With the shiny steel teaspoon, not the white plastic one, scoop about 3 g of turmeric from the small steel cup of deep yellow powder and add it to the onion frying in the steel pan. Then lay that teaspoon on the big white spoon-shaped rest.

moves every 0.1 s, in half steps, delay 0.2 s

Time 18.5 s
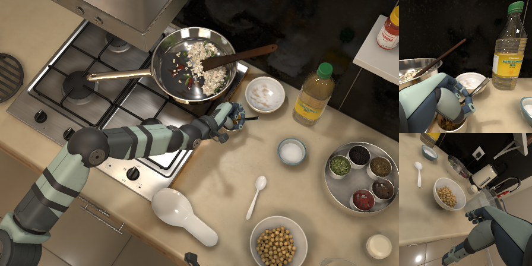C567 R515811282499600500598501522081t513490603i518589604m503590605r489590602e460740219 L524828400575566500487515402000t515469591i516456592m505463557r491465550e431761351

L503502497500500513500t501494497i501505497m500500499
L503502497501500514500
L504502498501498514500t501492496i501506497m500500498r500499498
L504502498501498514500
L504502498499500514500m500500498
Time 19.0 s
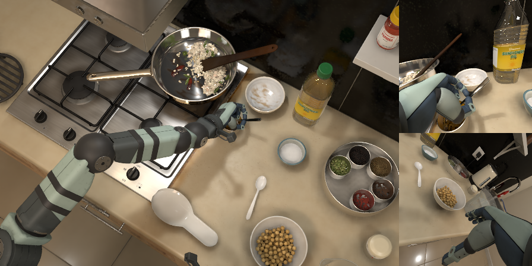C567 R515811282499600500598501522081t513490603i518589604m503590605r489590602e460740219 L525829400566575500486512402000t515469591i517456592m505463556r491465549e435761347

L504502498499500514500
L504502498501498514500
L505502497501498514500
L505500497501500514500
L505500497500502516500
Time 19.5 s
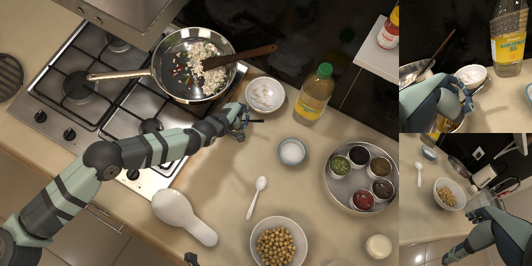C567 R515811282499600500598501522081t513490603i518589604m503590605r489590602e460740219 L526831401555583501486510402000t515469591i518456592m505463554r491464548e440764343

L504500495500502516500
L504500495500504516500i499507496m500499499r500500499
L503500493502508517500
L502500488503512518500
L501498486503514518500
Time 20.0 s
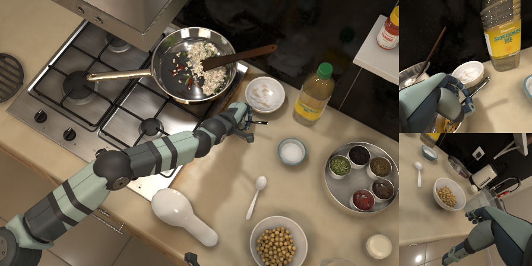C567 R515811282499600500598501522081t513490603i518589604m503590605r489590602e460740219 L527832400542591499481508402000t514469591i516456592m505462553r491464547e444768339

L501498486503516518500
L500500484503518518500
L498500483503520518500
L498498483503520518500
L498498483506520518500
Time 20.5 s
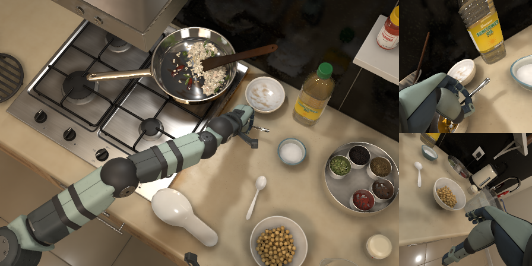C567 R515811282499600500598501522081t513490603i518589604m503590605r489590602e460740219 L528833397525597496464506407000t514469591i516456592m505462553r491464547e447771336

L495498483506520518500
L494500482506520518500
L493498484507520516500
L491498482507520516500t503492495i501506497
L491496482509518515500
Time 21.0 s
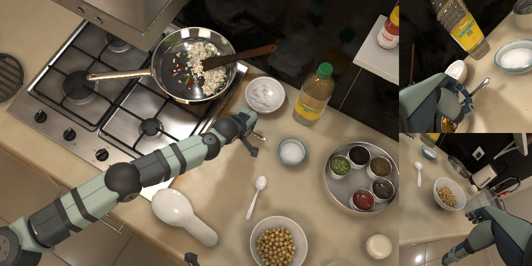C567 R515811282499600500598501522081t513490603i518589604m503590605r489590602e460740219 L527833393508600499447503415000t514469591i516456592m505462553r491464547e449772334

L491496485510518513500
L491494485510518513500
L492492488510516513500
L490490487510516510500
L490488490510516510500
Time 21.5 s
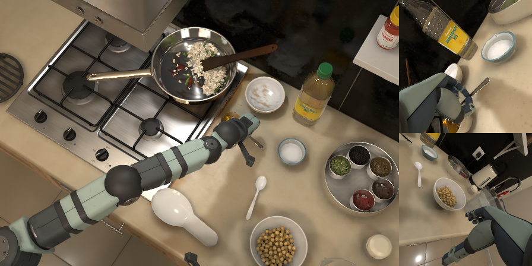C567 R515811282499600500598501522081t513490603i518589604m503590605r489590602e460740219 L526832390495600507433502426000t515469591i516456592m505462553r491464547e449769331

L494490492
L495496493
hold
hold
hold
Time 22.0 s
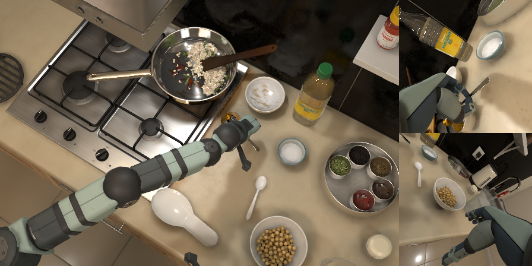C567 R515811282499600500598501522081t513490603i518589604m503590605r489590602e460740219 L525831389491599511428501431000t515469591i516456592m505462553r491464547e449766330

L499490502493494489500
L501482506485488480500
L502478510482484475500
L501480511480482474500
L502482510479480472500
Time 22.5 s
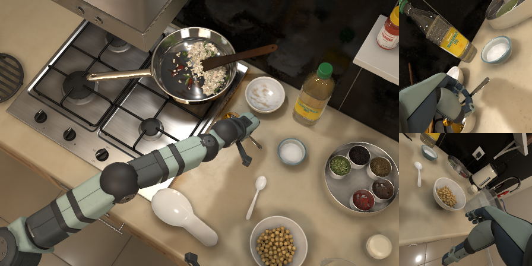C567 R515811282499600500598501522081t513490603i518589604m503590605r489590602e460740219 L526829391503600502433503425000t515469591i516456592m505462553r491464547e447765333

L502480507479480472500
L502480507480482474500
L501480508481482472500
L501482508481482472500
L502482510480482474500
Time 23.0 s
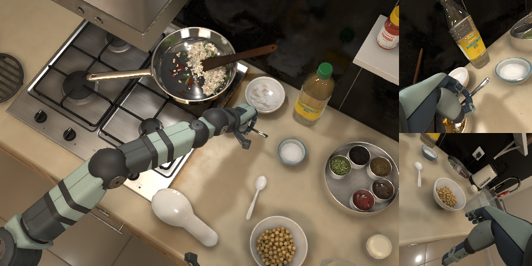C567 R515811282499600500598501522081t513490603i518589604m503590605r489590602e460740219 L528824393529595486449503414000t515469591i516456592m505462553r491464547e441762341

L501482508481482472500
L499482507483482471500
L495484506488482470500
L491486508494482467500
L488488506497482466500
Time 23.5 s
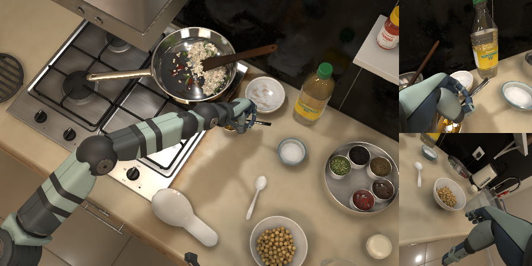C567 R515811282499600500598501522081t513490603i518589604m503590605r489590602e460740219 L529820396556581480465501406000t515469591i516456592m505462553r491464547e434760348

L488488506497482466500
L491488505498482465500
L489490507499482466500
L489490507498482467500
L489492504497484466500
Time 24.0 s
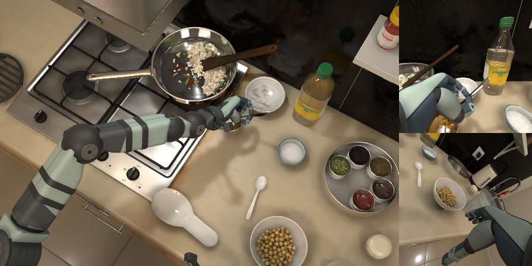C567 R515811282499600500598501522081t513490603i518589604m503590605r489590602e460740219 L528817399581558490483507402000t515469591i516456592m505462553r491464547e426760354

L486504501499490466500
L483512499501496470500
L488510498501498480500
L495502496501500493500
hold
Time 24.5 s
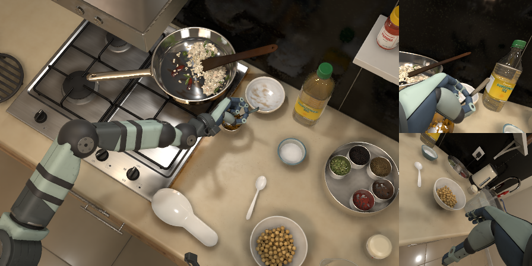C567 R515811282499600500598501522081t513490603i518589604m503590605r489590602e460740219 L525817400594535497493509401000t515469591i516456592m505462553r491464547e423765358

L498496496
hold
hold
hold
L497500497497500497500
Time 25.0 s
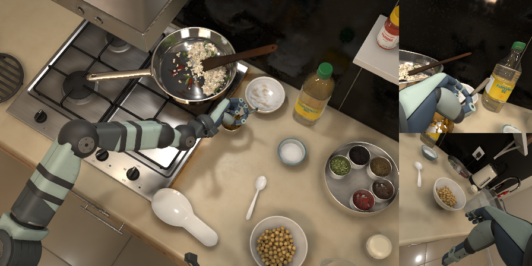C567 R515811282499600500598501522081t513490603i518589604m503590605r489590602e460740219 L525817400594535497493510401000t515469591i516456592m505462553r491464547e423765358

L497504497494498498500
L497508497496498499500
L500512497
L500512497498500499500
L498510496
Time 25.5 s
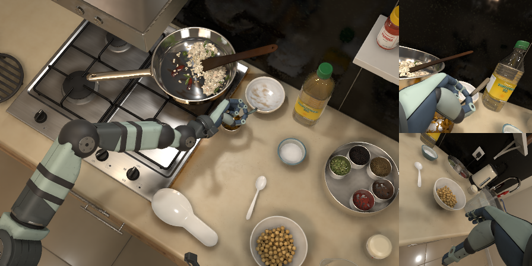C567 R515811282499600500598501522081t513490603i518589604m503590605r489590602e460740219 L525819400594533497494507400000t515469591i516456592m505462553r491464547e424766359

L495510496
L493512497
L491510495500498500500
L491506495
L489504494
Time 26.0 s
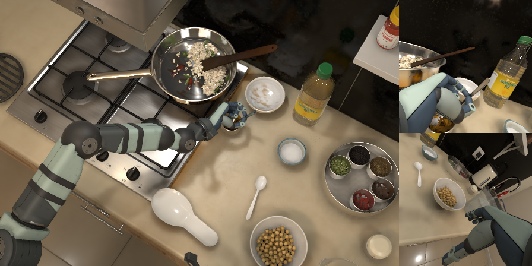C567 R515811282499600500598501522081t513490603i518589604m503590605r489590602e460740219 L525823400594533497495506400000t515469591i516456592m505462553r491464547e424768359

L489502494500498500500
L491500495500496503500
L493502497499496507500
L497504497497496513500
L500504500496494517500
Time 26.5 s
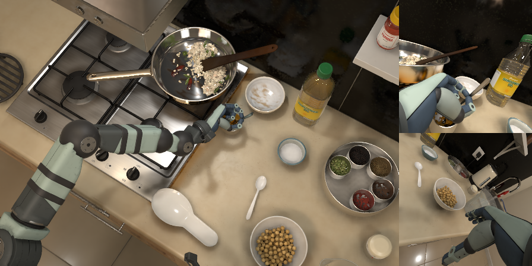C567 R515811282499600500598501522081t513490603i518589604m503590605r489590602e460740219 L523824399594535499497506400000t515469591i516456592m505462553r491464547e423767359

L502504501496494520500
L502506501496494520500
L503504500496494517500
L501504498496494515500
L503502500497496513500
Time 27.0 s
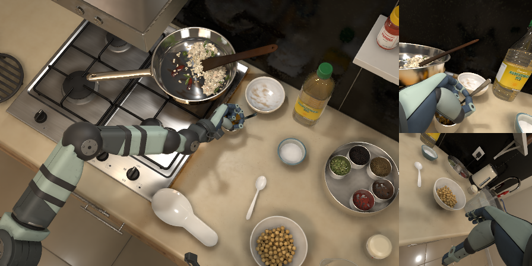C567 R515811282499600500598501522081t513490603i518589604m503590605r489590602e460740219 L523827400586551502501501400000t515469591i516456592m505462553r491464547e426765356

L503502500497496513500
L502502501497496513500
L501502498497496513500
L500504500497496513500
L502502501497496513500
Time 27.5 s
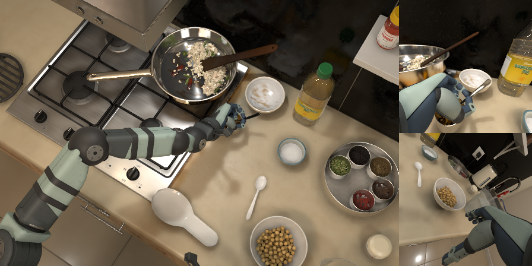C567 R515811282499600500598501522081t513490603i518589604m503590605r489590602e460740219 L524828401579561503505498400000t515469591i516456592m505462553r491464547e430765353

L503502500497496513500
L503502500497496513500
L503504500497496513500t501491494i501505497
L503502500497498513500
L504502498497500513500
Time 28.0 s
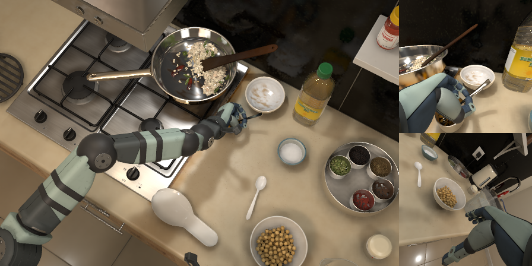C567 R515811282499600500598501522081t513490603i518589604m503590605r489590602e460740219 L525830402571571504509496401000t515469591i516456592m505462553r491464547e436766349

L504502498496504515500
L504502498497506516500
L504500495497506516500
L505498491499510514500
L504498488499518514500
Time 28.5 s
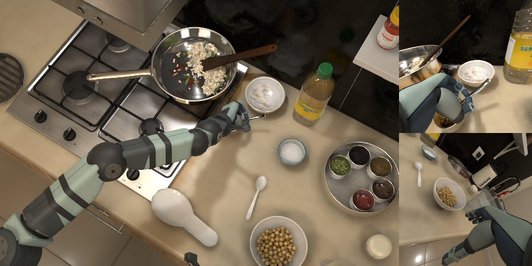C567 R515811282499600500598501522081t513490603i518589604m503590605r489590602e460740219 L526832402560580499507494400000t515469591i516455592m505462553r491464547e441769345

L502498488499520514500
L502498488500520516500
L502498488500520516500
L499498486500522513500
L499496486501522511500
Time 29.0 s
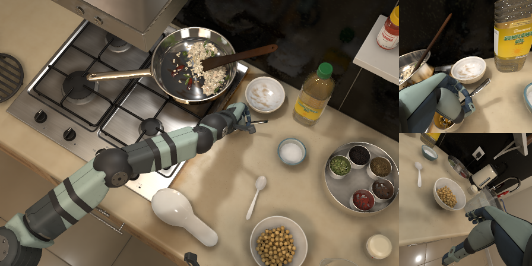C567 R515811282499600500598501522081t513490603i518589604m503590605r489590602e460740219 L527832399547588489490492401000t515469591i516455592m505462553r491464547e443772342

L497496487501520511500
L497496485503520513500
L496498486503520513500
L496496486504522511500
L494498485504522511500
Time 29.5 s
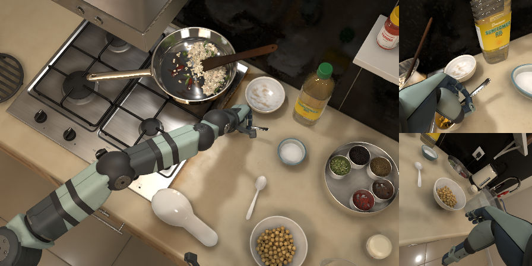C567 R515811282499600500598501522081t513490603i518589604m503590605r489590602e460740219 L527832396534592482472491404000t515469591i516455592m505462553r491464547e444772341

L493496484504522511500
L493498484504522511500
L493496484504524511500
L493496484506524512500
L491496482507526513500
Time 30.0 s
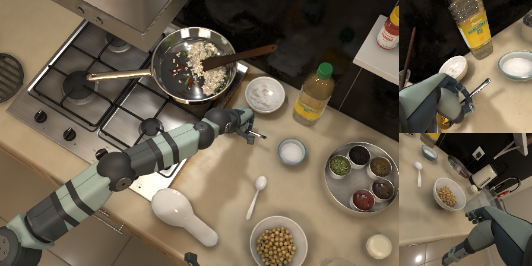C567 R515811282499600500598501522081t513490603i518589604m503590605r489590602e460740219 L526832393520596479453491412000t515469591i516455592m505462553r491464547e445772341

L488496480506530515500
L486496479507530516500
L486498479509530518500
L485498480509528515500
L485496483510526513500
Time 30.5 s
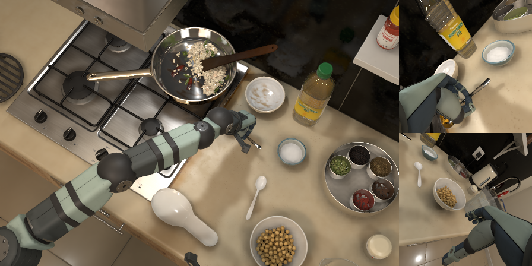C567 R515811282499600500598501522081t513490603i518589604m503590605r489590602e460740219 L524832388500599483433488427000t515469591i516455592m505462553r491464547e445770339

L484494487511524512500
L484494485511524512500
L483492486511526512500
L484488487510526510500
L489490491506516505500
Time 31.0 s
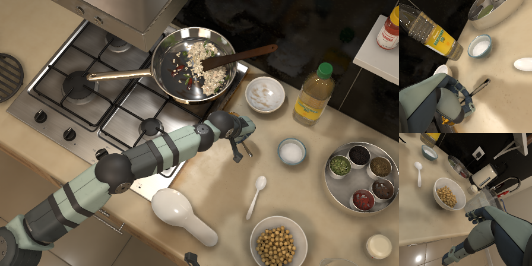C567 R515811282499600500598501522081t513490603i518589604m503590605r489590602e460740219 L520832385486599494419485444000t515469591i516455592m505462553r491464547e445765337

hold
hold
hold
hold
hold
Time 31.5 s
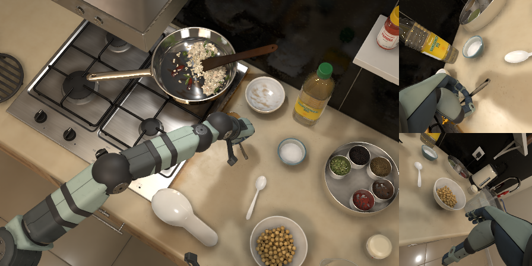C567 R515811282499600500598501522081t513490603i518589604m503590605r489590602e460740219 L519831385483599498415485449000t515469591i516455592m505462553r491464547e444763337

hold
hold
hold
hold
hold
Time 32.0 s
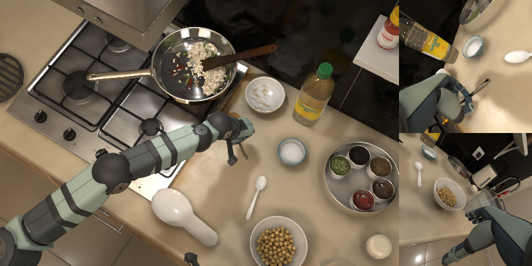C567 R515811282499600500598501522081t513490603i518589604m503590605r489590602e460740219 L519831385483599498415485449000t515469591i516455592m505462553r491464547e444763337

hold
hold
hold
hold
hold
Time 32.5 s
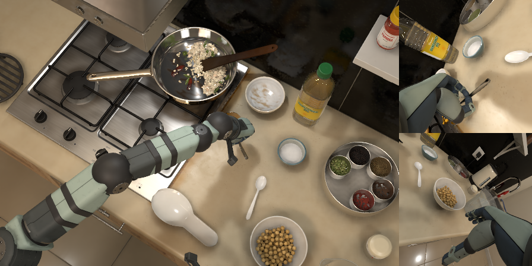C567 R515811282499600500598501522081t513490603i518589604m503590605r489590602e460740219 L519831385483599498415485449000t515469591i516455592m505462553r491464547e444763337

hold
hold
hold
hold
L497494497
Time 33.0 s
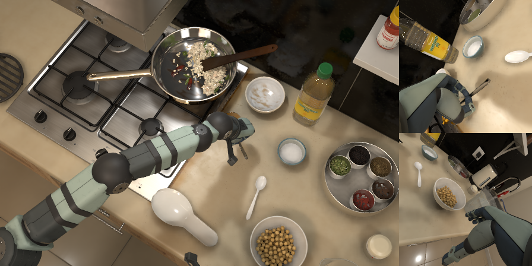C567 R515811282499600500598501522081t513490603i518589604m503590605r489590602e460740219 L519831385483599498415485449000t515469591i516455592m505462553r491464547e444763337

L494480498
L493462497
L491442498501500498500
L489428501503500497500
L482424509503498497500
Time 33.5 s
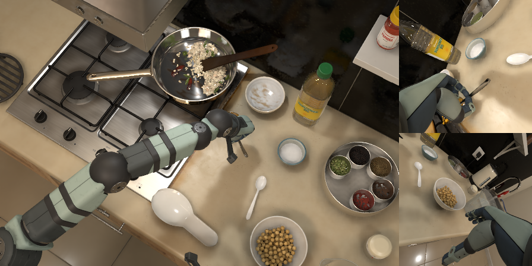C567 R515811282499600500598501522081t513490603i518589604m503590605r489590602e460740219 L518824385484599498415485449000t515469591i516455592m505462553r491464547e443759336

L476428519500496497500
L467450540498494496500
L460472558499492494500
L457486568498490493500
L460490568496486489500
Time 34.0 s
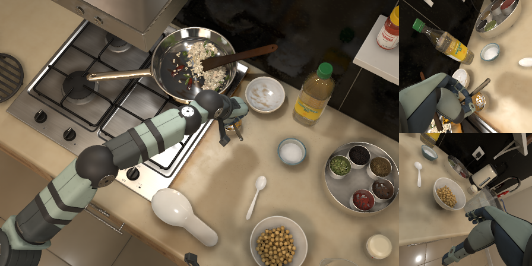C567 R515811282499600500598501522081t513490603i518589604m503590605r489590602e460740219 L512809394488599498417489446000t515469591i516455592m505462553r491464547e437752339

L473492558494482482500
L486492548491478477500
L494492542489476473500
L498496537488478470500
L499496530488484467500
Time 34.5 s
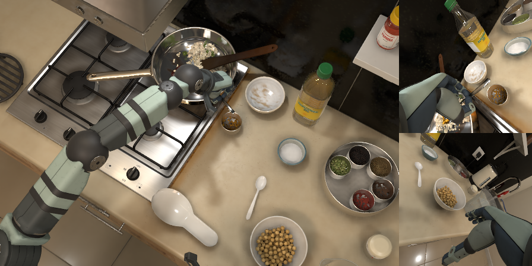C567 R515811282499600500598501522081t513490603i518589604m503590605r489590602e460740219 L507808410506599489427497432000t515469591i516455592m505462553r491464547e430756349

L495496525488490467500
L496496517489496466500
L496496512491498464500
L494496511489498463500
L494494511489498463500
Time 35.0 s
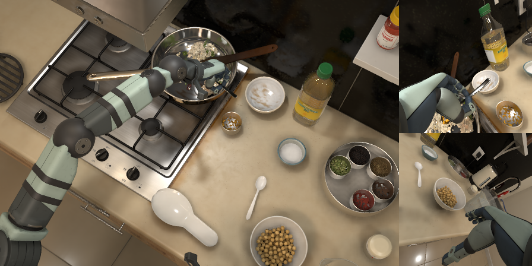C567 R515811282499600500598501522081t513490603i518589604m503590605r489590602e460740219 L508807416537591481434511425000t515469591i516455592m505462553r491464547e420759358

L492494509486498463500
L491490508485498465500
L488490506484496466500
L488488506482494468500
L485488506481494466500
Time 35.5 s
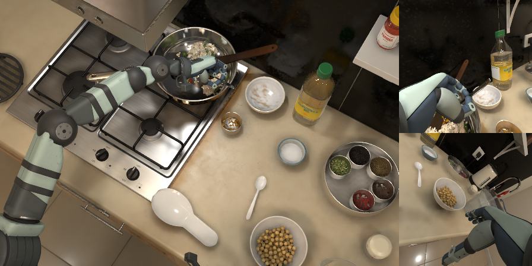C567 R515811282499600500598501522081t513490603i518589604m503590605r489590602e460740219 L507805420565571472442522421000t515469591i516455592m505462553r491464547e408766366

L483488505484494466500
L482486506482494468500
L482484506481494466500
L482480506481494466500
L482480506482494468500
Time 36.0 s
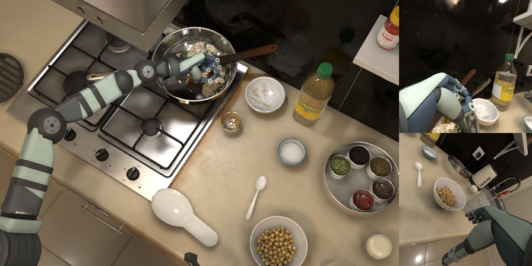C567 R515811282499600500598501522081t513490603i518589604m503590605r489590602e460740219 L504801422585542467455524414000t515469591i516455592m505462553r491464547e400775370

L482478506481494469500
L483478505483494471500
L486480501486494476500
L489484501490496484500
L491490498495498491500
